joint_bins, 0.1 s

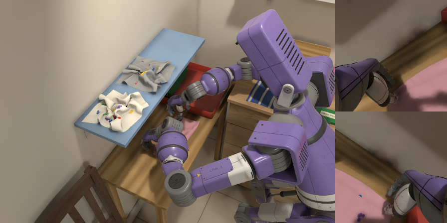R joints 96 27 -77 97 34 -79 69, 583 -34 34, -1 0 -100, 100 2 -1, 23, tips 15 29 124, 21 66 125, 4 67 125, -12 67 122. L joints 99 48 -82 107 38 -72 72, 572 176 32, -1 0 -100, -99 -13 1, 23, tips 15 -28 124, 21 -65 126, 4 -66 125, -13 -65 122. Torso joints 343. Base. Camera 37 833 1168, 38 -56 -73, -85 -53 -4

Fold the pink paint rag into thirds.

127 127 128 126 127 130 128 45 127 120 130 128 132 129 128 129 129 128 128 128 127 128 128 127 127 129 128 49 127 136 130 128 124 130 127 126 129 128 128 128 128 128 128 128
